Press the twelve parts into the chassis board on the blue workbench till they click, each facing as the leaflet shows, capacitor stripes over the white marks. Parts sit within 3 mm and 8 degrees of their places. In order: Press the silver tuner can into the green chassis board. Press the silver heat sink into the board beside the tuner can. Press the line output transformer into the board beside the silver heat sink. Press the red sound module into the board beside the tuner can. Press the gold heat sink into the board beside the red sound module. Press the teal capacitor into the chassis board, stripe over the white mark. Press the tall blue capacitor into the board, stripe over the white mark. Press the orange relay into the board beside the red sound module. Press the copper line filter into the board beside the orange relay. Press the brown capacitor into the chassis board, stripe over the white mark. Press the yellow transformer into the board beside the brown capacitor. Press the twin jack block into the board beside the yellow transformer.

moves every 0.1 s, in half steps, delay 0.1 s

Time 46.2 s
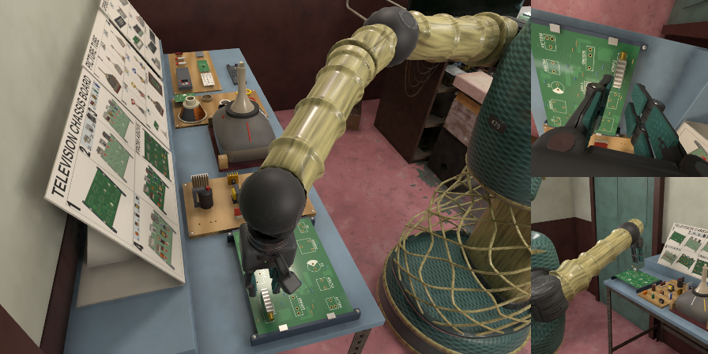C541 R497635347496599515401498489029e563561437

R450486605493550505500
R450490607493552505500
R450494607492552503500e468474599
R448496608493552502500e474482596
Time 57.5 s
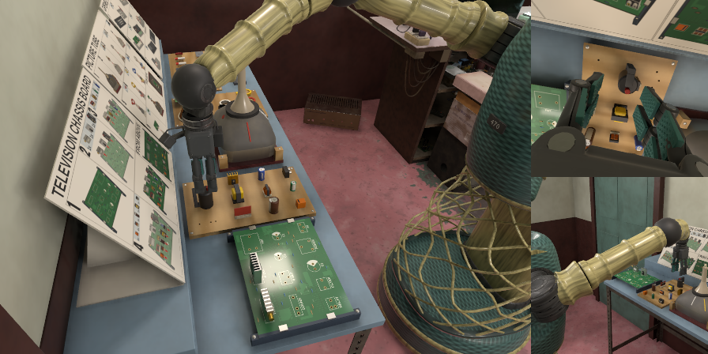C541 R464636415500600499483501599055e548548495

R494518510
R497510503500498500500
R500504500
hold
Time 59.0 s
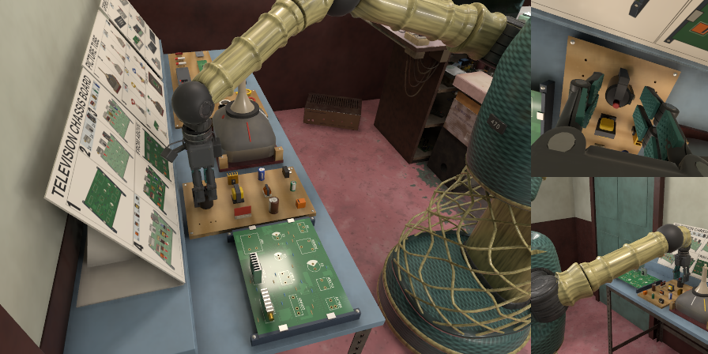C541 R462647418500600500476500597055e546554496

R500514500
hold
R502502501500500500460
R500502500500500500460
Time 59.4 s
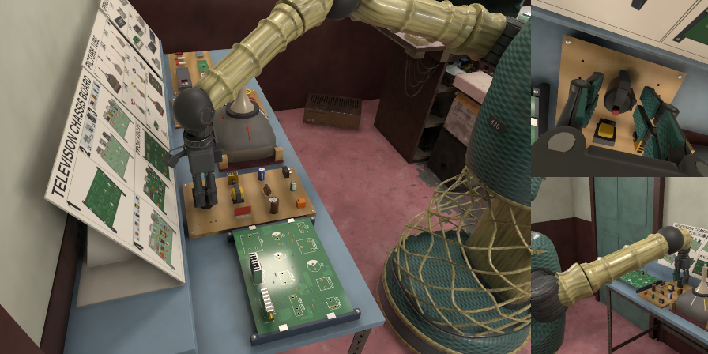C541 R462650418500600500476500597055e545556496

R500500500500500500460
R500500500500500500463
R500496500
R500486500
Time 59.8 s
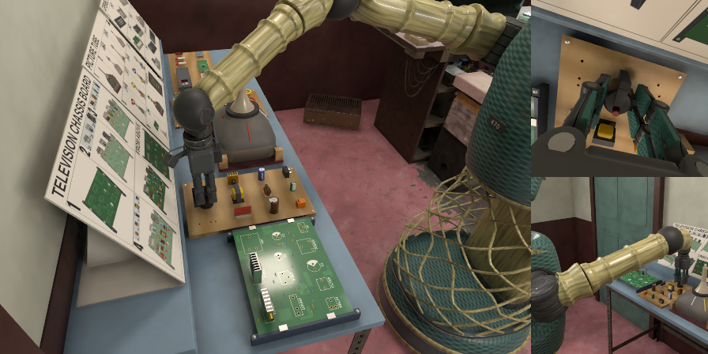C541 R462650418500600500476500597037e545556496

R501472498
R504458495500504500500
R509450489500512500500
R522456474500532500500
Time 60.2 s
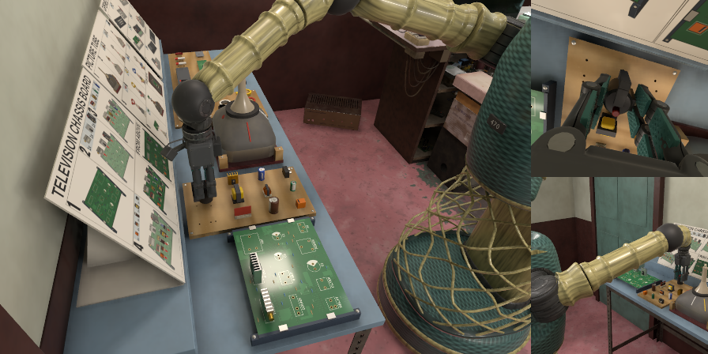C541 R463644417500600500478500598037e546553496

R536466457502550501500e514462478
R547474445502564501500e516462469
R550480438500574500500e518460460
R550488438500576500500e521462454
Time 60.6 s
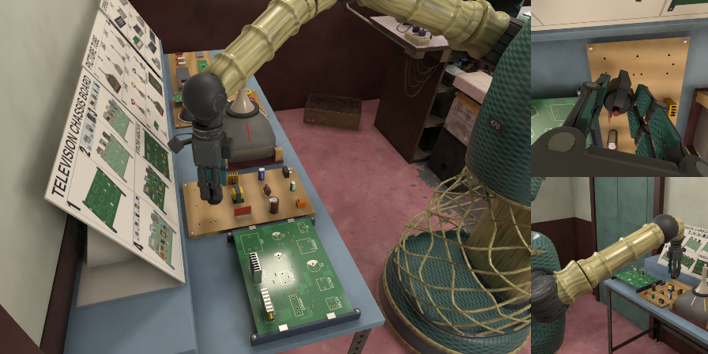C541 R471637407499600500519500598037e549545492

R552492436500576500500e522464450
R553498438500578500500e523468449
R552500439500578500500
R551508441498572499500
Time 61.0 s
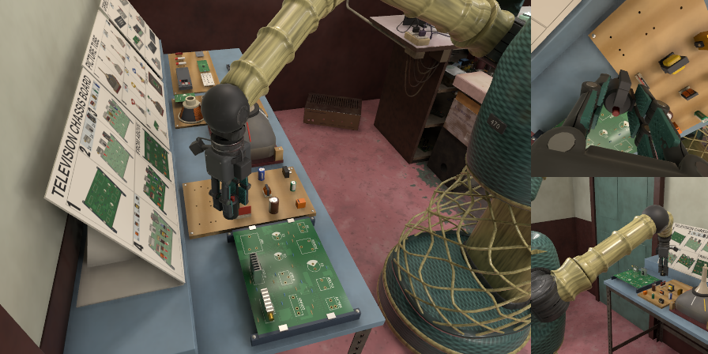C541 R482636394499600501570500572037e554537481

R547510445500566500500
R539518454500556500500e521488454
R528518464499544502500e512496468
R516520482499526502500
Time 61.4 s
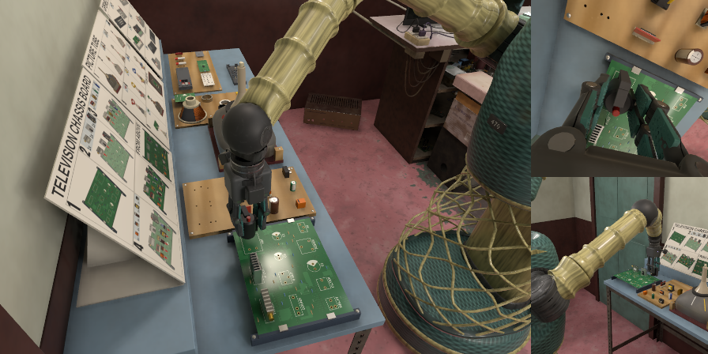C541 R491639382499600501594501533037e559532469

R506518492500512500500
R503510497
R501504498
hold
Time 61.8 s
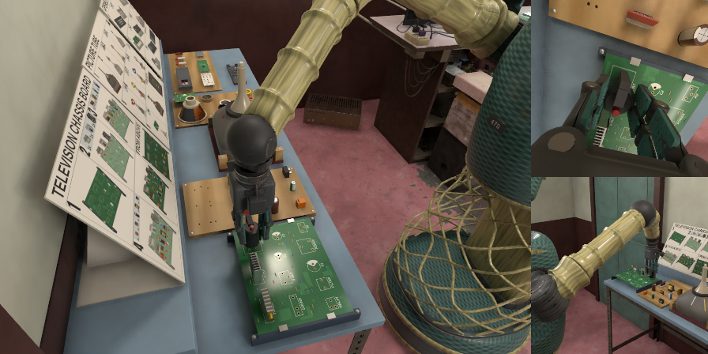C541 R492643380499600500597501524037e560533465

hold
hold
R502500501498500499500
R503502500
R503504500
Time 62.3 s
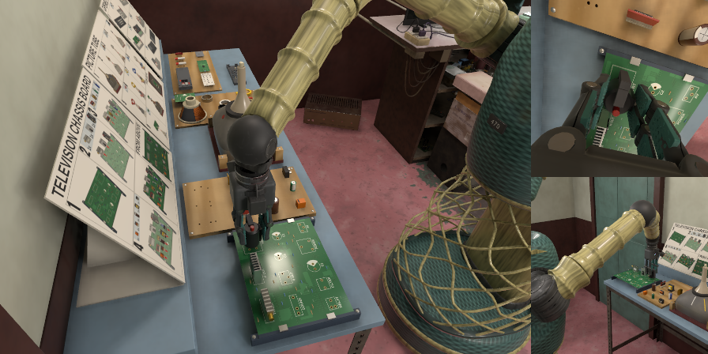C541 R493643380499600500597501524037e560533466

R501508498
R500510500
R500512500
R500516500
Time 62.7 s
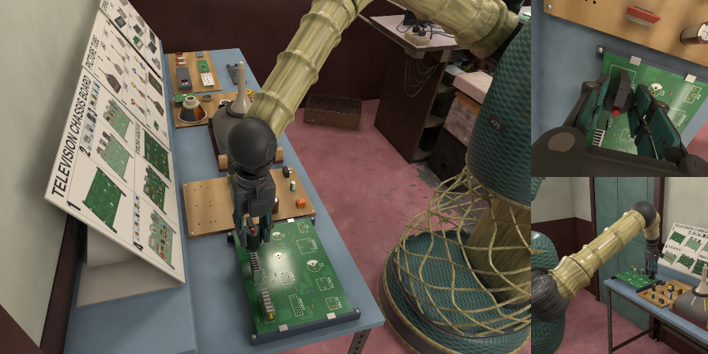C541 R493645380500600500597500524037e559534465

R500520500
R500524500
R500528500
R500528500
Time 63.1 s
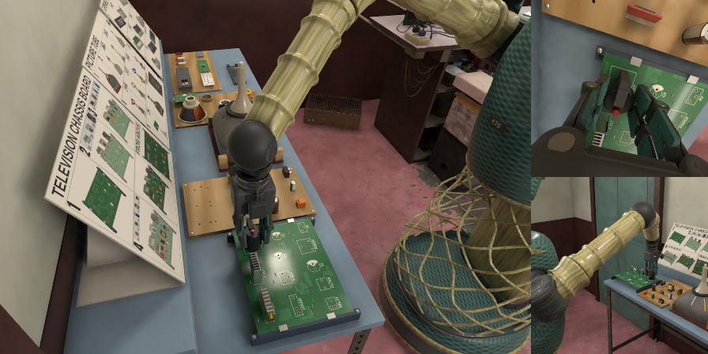C541 R493646380499600500597501524037e559535465

R500526500
R500514500
R500502500
R500498500
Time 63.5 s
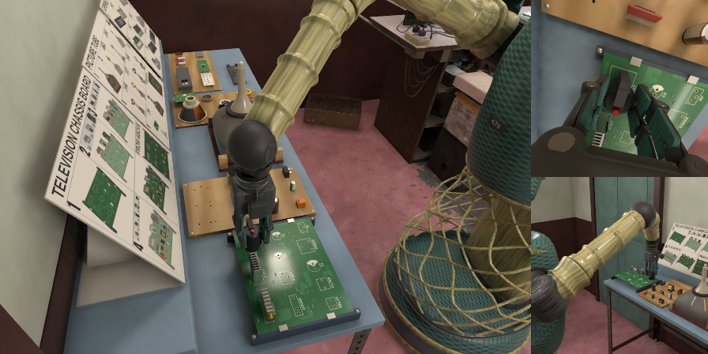C541 R493646380499600500597501524037e559535465

R500494500
Re496504505
hold
hold
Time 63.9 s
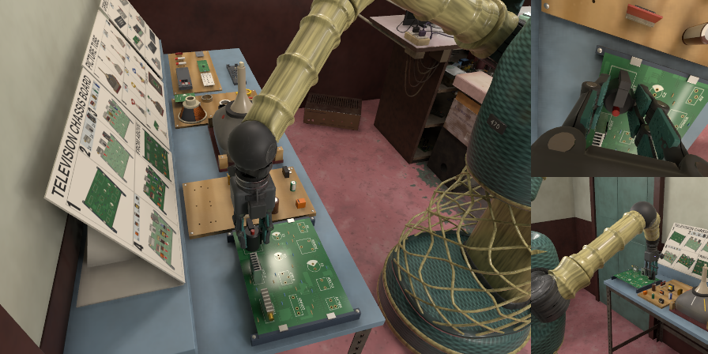C541 R493646380499600500597501524037e559535465

hold
R500506500
R500518500
R500524500
R500526500
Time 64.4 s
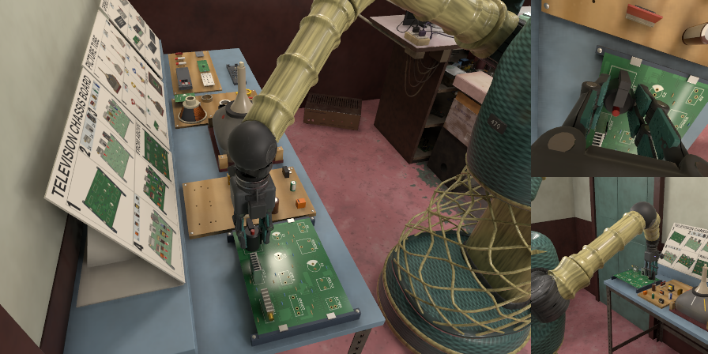C541 R493646380499600500597501524037e559535465

R500516500
R500508500500500500512
R500504500
hold
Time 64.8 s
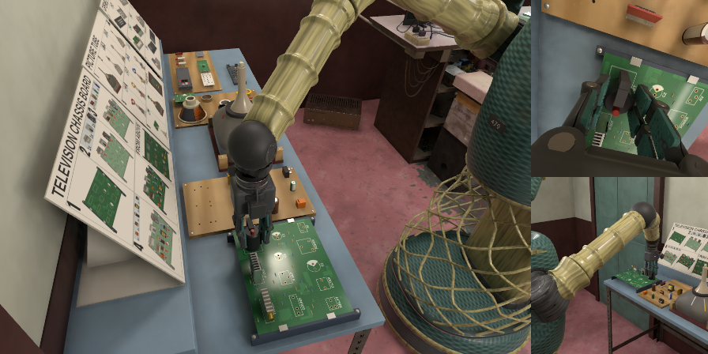C541 R493646380499600500597501524041e559535465

hold
R502498501
R500488500
R500472500
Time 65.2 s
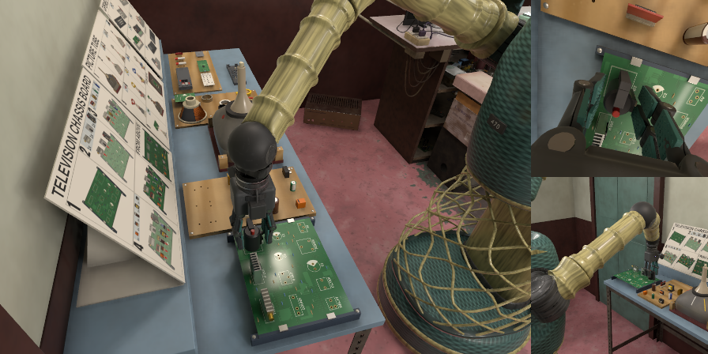C541 R493646380499600500597501524050e559535465

R500450500e507478511
R502434501500498500477e507474514
R499436507500488500500
R497446513501476498500
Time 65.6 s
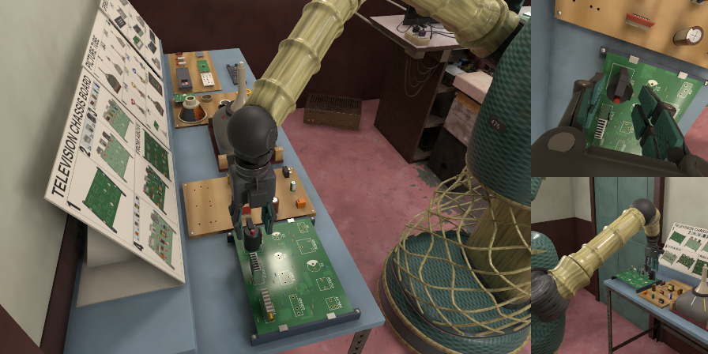C541 R493637380499600500597501525049e561530467

R493458523501458498500
R490470533500440500500
R488482542500430500500e480508557
R488492542500426500500
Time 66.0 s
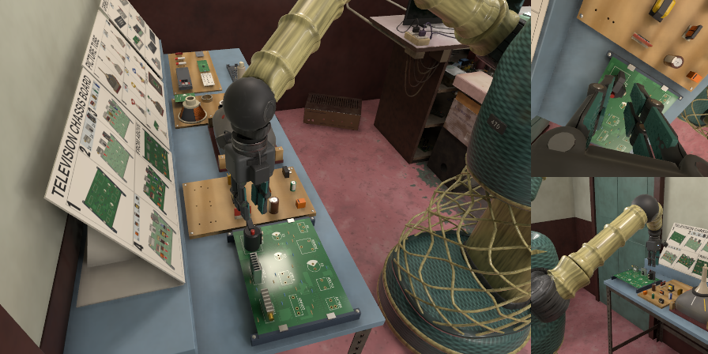C541 R491627385499600500585501553027e561527474

R488504542498424499500
R488510542500424500500e479522553
R486516544500424500500e477528551
R486528544500424500500e477534549
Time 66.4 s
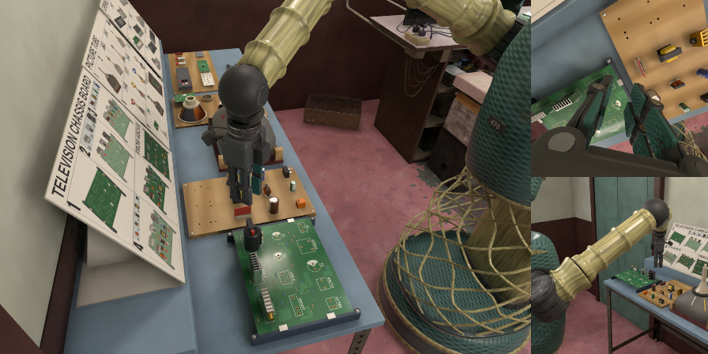C541 R489627395499600499543501590027e556530487

R489542541500428500500e478538544
R490552536500434500500e479542537
R492558528500450500500e482538524
R496560517500468500500e484536513
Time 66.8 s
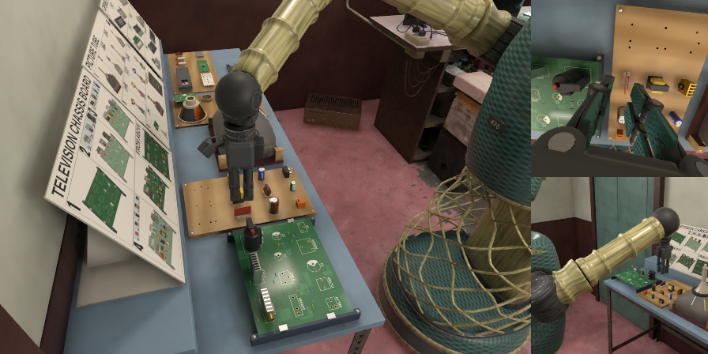C541 R486635404500600499490501599027e551538496

R499544507500486500500e489526504
R500526503500496500500e494516500
R500510500
hold
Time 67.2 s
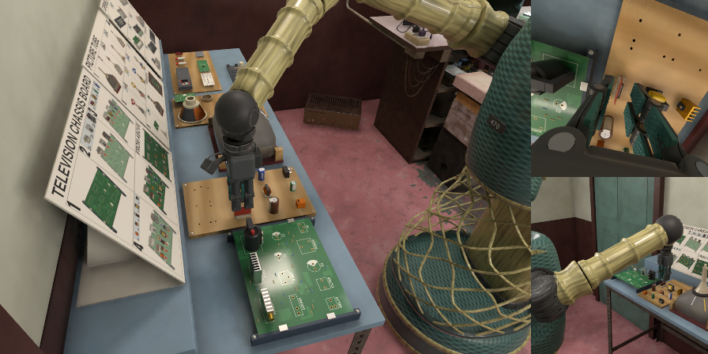C541 R485645406500600499475501597027e549544498

R501502498
hold
R500500500
hold
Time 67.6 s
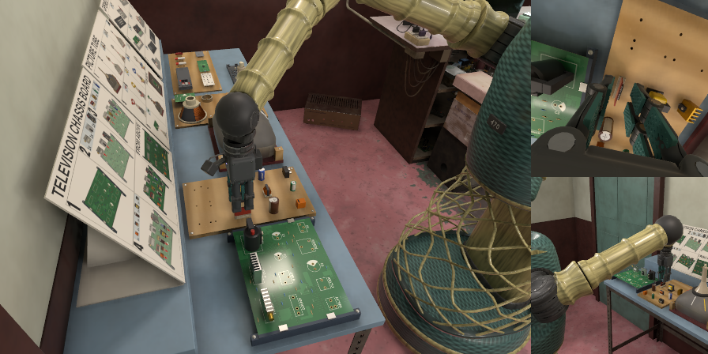C541 R485646406500600499475501597027e549545498

R500500500
R499506502
R499514502502502501500
R500526500
R501532498500500500500
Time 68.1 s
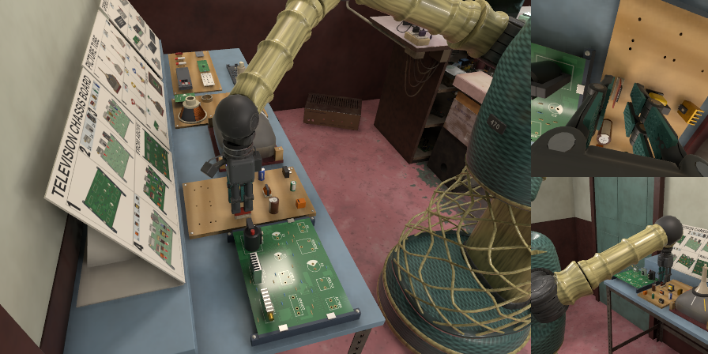C541 R485648407500600500476500597027e549545498

R500528500
R499520502
R500510500
R501504498500500500473
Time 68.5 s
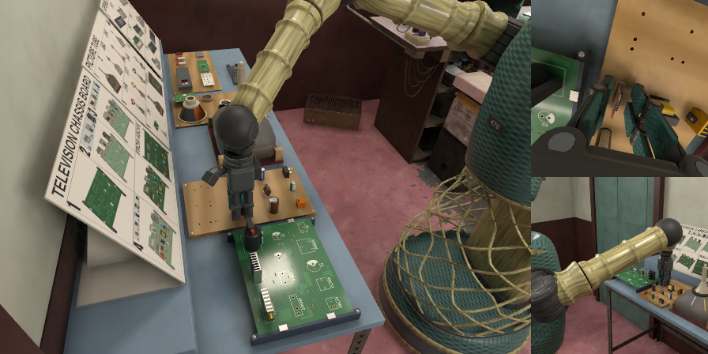C541 R485654407500600500476500597027e548548496

R500500500
hold
hold
R500498500
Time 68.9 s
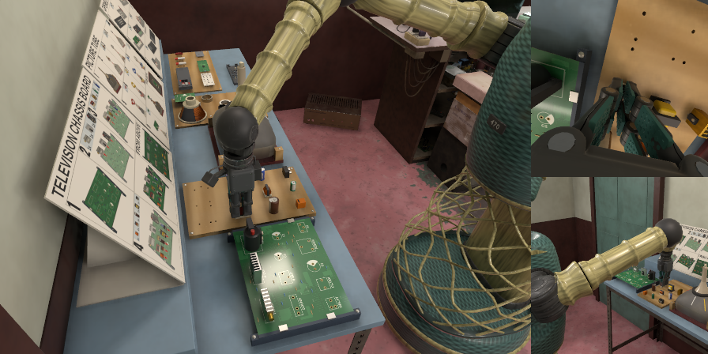C541 R485654406500600500476500597005e548548496

R500488500e500498506
R501472498e502490507
R505446494500504500500e509472502
R509424484500512500500e514460493
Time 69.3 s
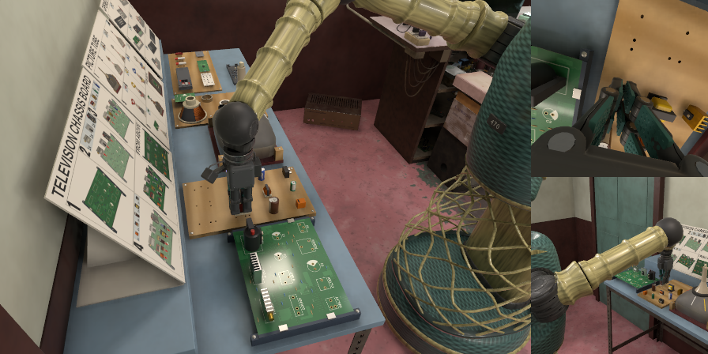C541 R485650406500600500476500597005e548547497

R517412462500528500500e519452474
R529414441501544498500e525448455
R539428420503556500500e529452435
R545444407502566501500e532456419
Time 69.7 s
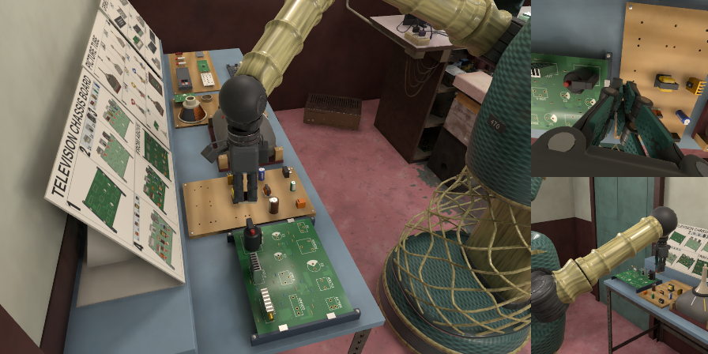C541 R490632397500600500501500600005e552537492

R548464401500572500500e534464411
R549480400500574500500e535474409
R547494398499574502500e534486408
R549506400499574502500e535494406
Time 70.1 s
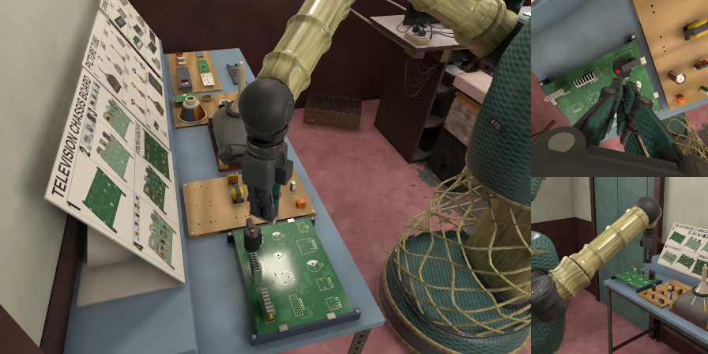C541 R500625375500600501553500585005e560529473

R549522400499574502500e535504404
R549538403499572502500e533516402
R540556416499562502500e529526414
R533568434499550502500e520534430
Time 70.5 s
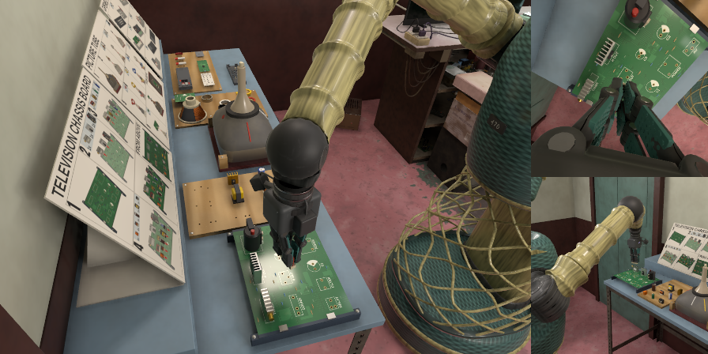C541 R510631353499600501589501545005e567530452

R521566457497534500500
R511558478497518500500
R504542493
R501524498500502500500
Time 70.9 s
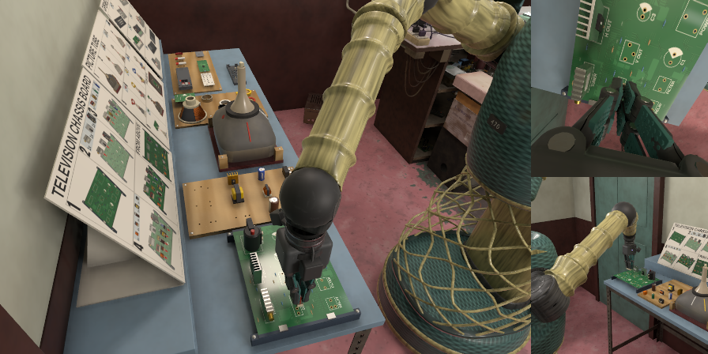C541 R514644345499600500597501525005e570538440

R500512503
hold
hold
hold
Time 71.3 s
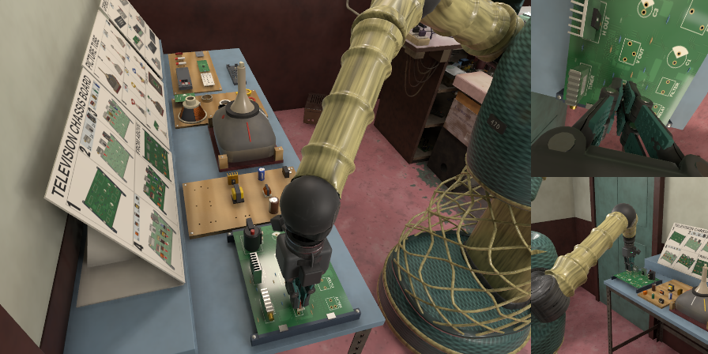C541 R514647345499600500597501524005e570539439

R500502497
R500504497499500502500
R501506498
R500508500
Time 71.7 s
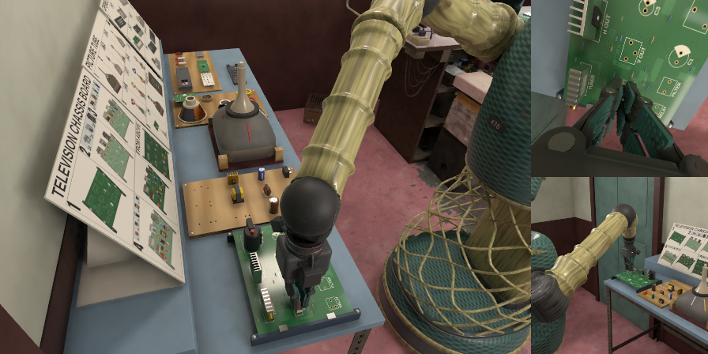C541 R514647345498600499597502524005e570540439

R500512500
R500514500
R500516500
R500520500
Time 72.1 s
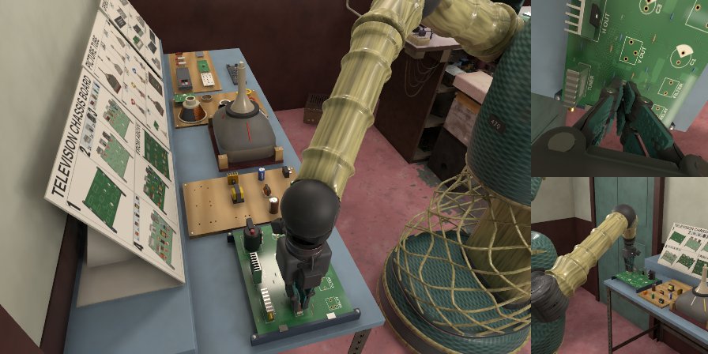C541 R514649345498600499597502524005e569540439

R500522500
R500522500
hold
hold
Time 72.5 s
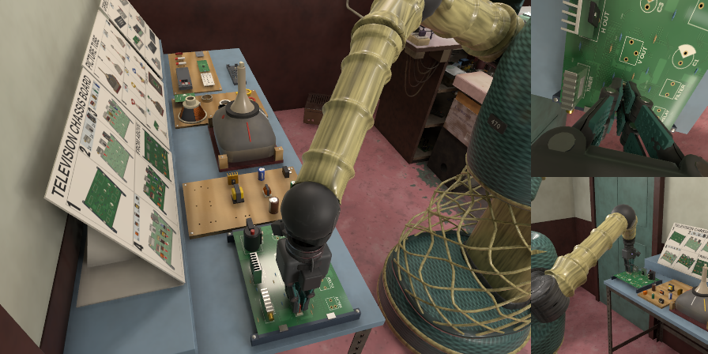C541 R514650345498600499597502524005e569541439

R500510500
R500502500
R500498500e496502505
R500496500
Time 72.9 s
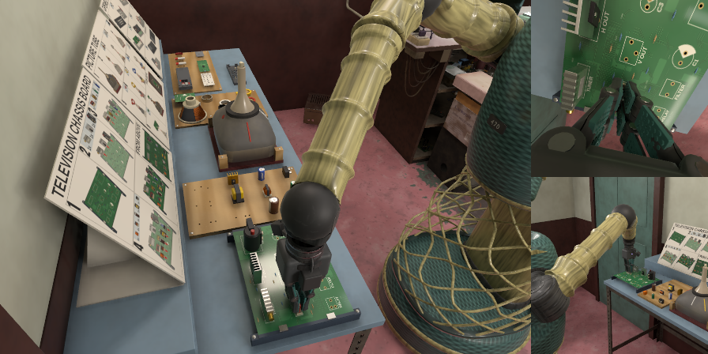C541 R514650345498600499597502524005e570540439

R500494500
hold
hold
R500504500
R500512500
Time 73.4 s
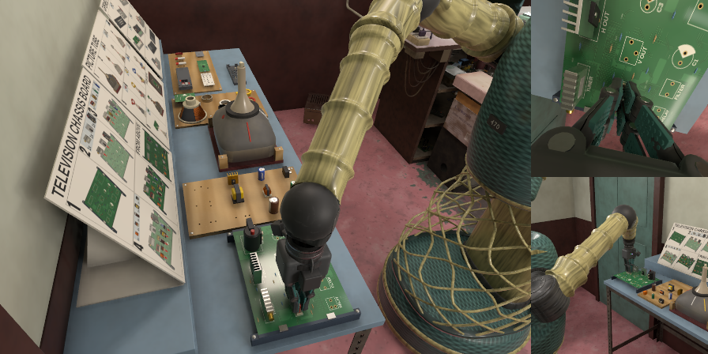C541 R514650345499600500597502524005e569541439

R500510500
R500508500500498500514
hold
hold
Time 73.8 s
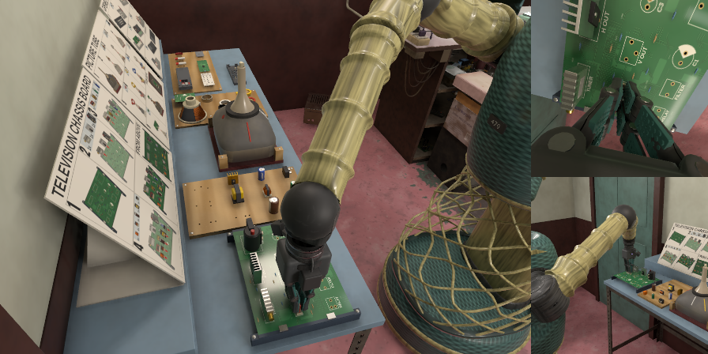C541 R514650345498600499597502525007e569541439

R500500500
R500496500
R500486500
R500474500
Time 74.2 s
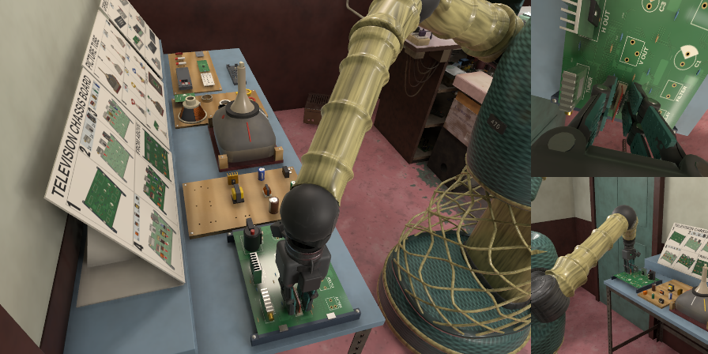C541 R514651345498600499597502525020e569541439

R502458501
R500448506501498498514
R491452523501490498500e497474529
R479458546500478500500e484474549
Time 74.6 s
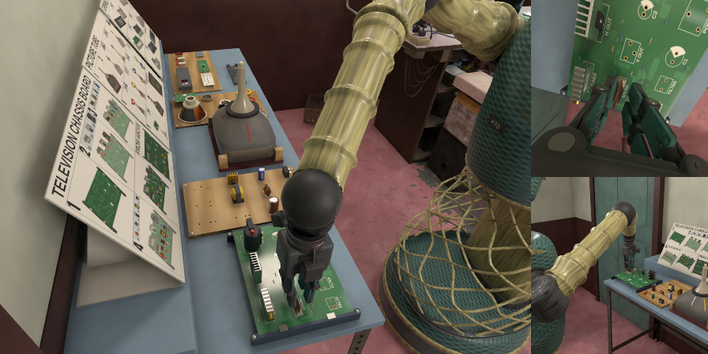C541 R514642345499600499597501526025e570537440

R470466575500464500500e475472573
R461472595500454500500e469474589
R456480607501450498500e465480599
R456486610501446498500e465488602
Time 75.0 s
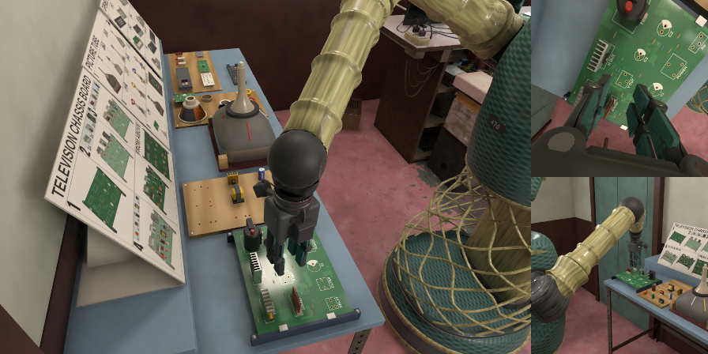C541 R508635360498600499587502549034e566530455

R455490611501446498500e468496602
R455494611501446498500e472502600
R455498611501446498500e474506599
R456502610502446501500e477510598
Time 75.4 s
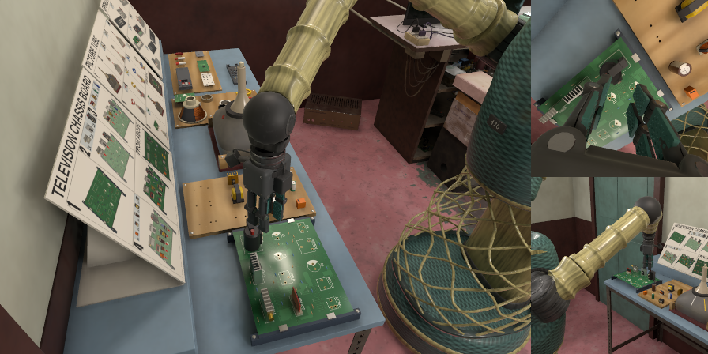C541 R498633384499600499561501579034e559529478

R456506610502446501500e479516595
R455510611501446498500e482522595
R453514610501446498500e483526591
R456520607500448500500e487528586
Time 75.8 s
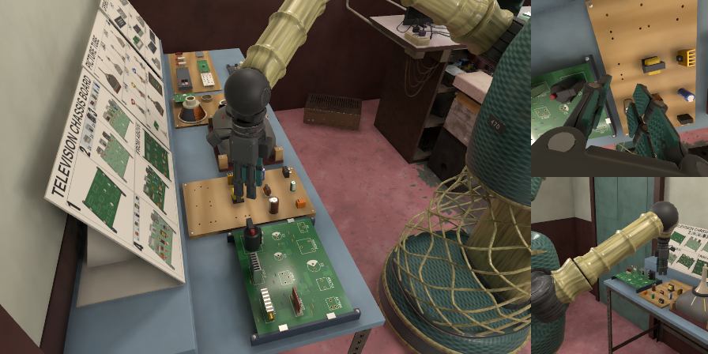C541 R489634409499600499524501597034e554532499

R460524600500450500500e490530576
R464530588503456500500e492534564
R473534566502466501500
R482536545500478500500
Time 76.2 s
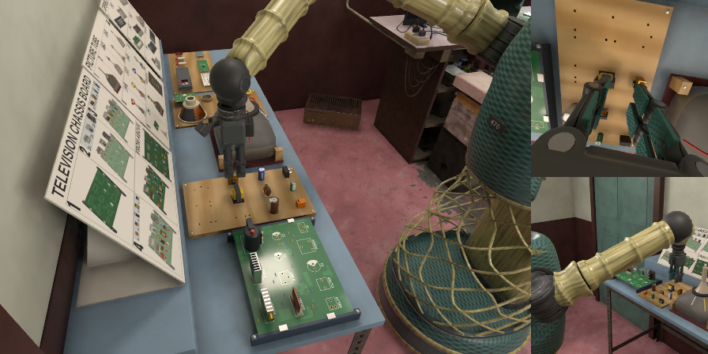C541 R480639431500600500487500599034e552539517

R492530525500488500500
R496520507
R500510500
R501504498
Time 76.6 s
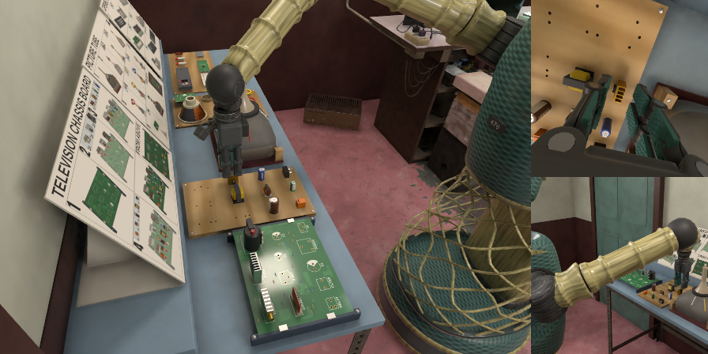C541 R477646437500600499476501597034e550543521

hold
R500500500
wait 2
R500506497501500498500
R500514497501498498500
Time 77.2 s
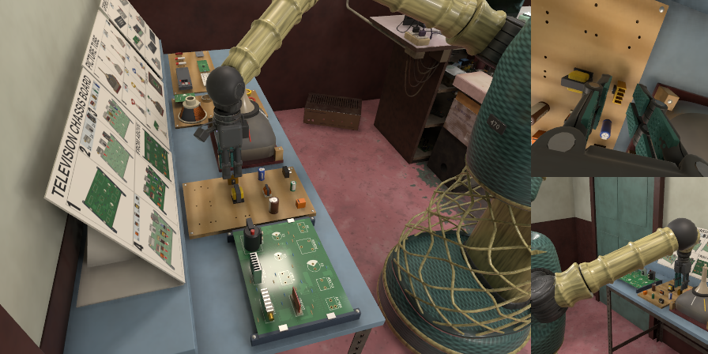C541 R477647437500600499476500597034e550543521

R500528497
R500534500e491520498
R500530500e493518499
R500520500e496512499
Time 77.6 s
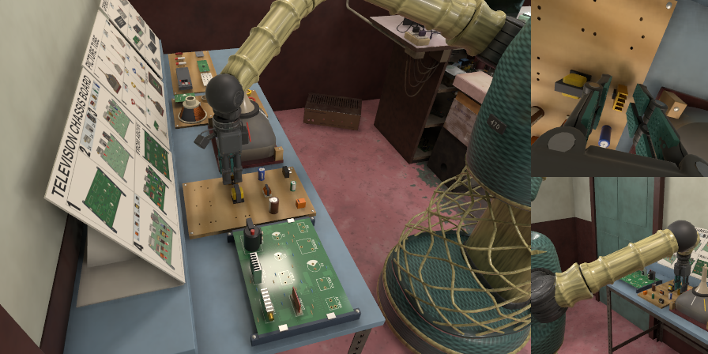C541 R477652437501600500475500597034e549546520

R503512500
R503504500500500500466
R500500500
hold
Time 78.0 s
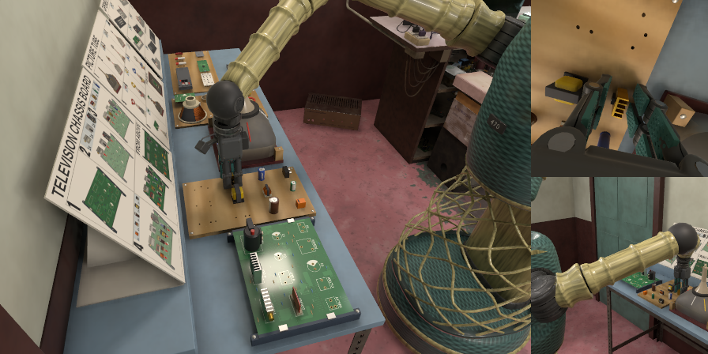C541 R477655437500600500475500597033e548548519

hold
R501496498
R501486498
R501472498
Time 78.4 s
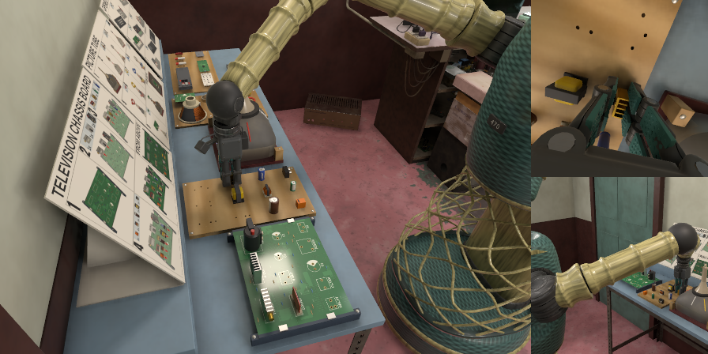C541 R477655437501600500475500597017e548548519

R505450491500494500500
R509432477500486500500e510470495
R521424447502472501500e508472481
R534428424502458501500e504476461
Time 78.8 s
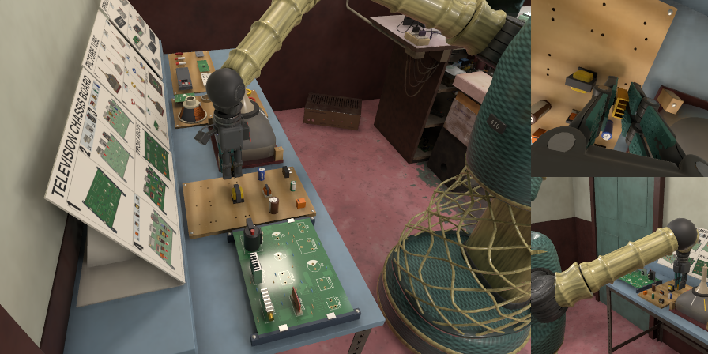C541 R478645435500600500470500595017e550543519

R539442405500446500500e503482450
R544454396500440500500e500492442
R547470393501438498500e496504436
R548478388500438500500e496508431
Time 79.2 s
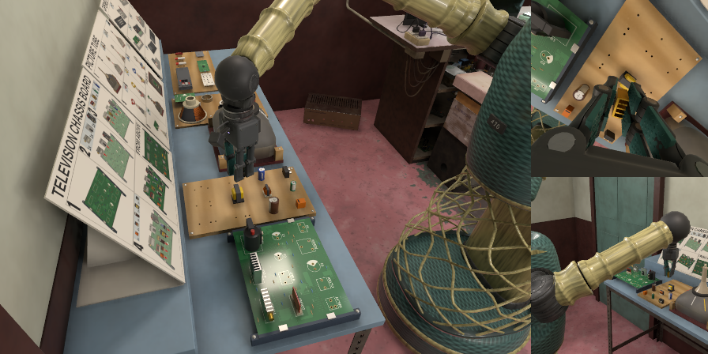C541 R486632415500600501437499578017e551539509

R549486387498436499500e497512426
R549494387498436499500e498516422
R548502388500436500500e498524419
R548510388499436502500e501528419
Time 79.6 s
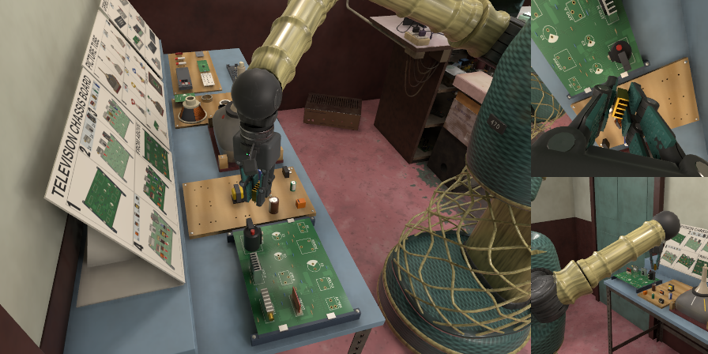C541 R497628391501600501408500539017e550541493

R547520390499438502500e503532416
R544530396500442500500e505540420
R536542415500452500500
R526552438497464500500
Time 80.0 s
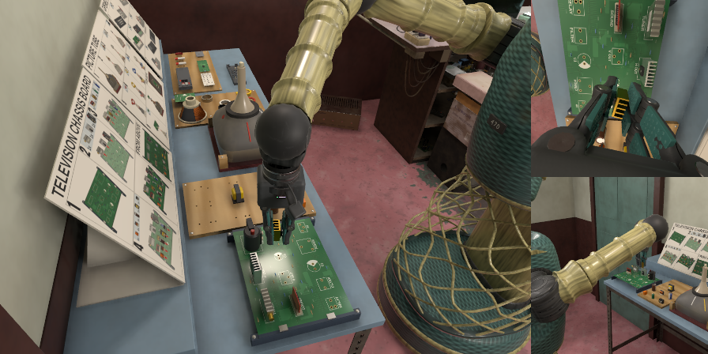C541 R506632367500600501400500493017e551549474

R514554468497480500500
R506554490499492502500
R501540498e494524498
R500524500
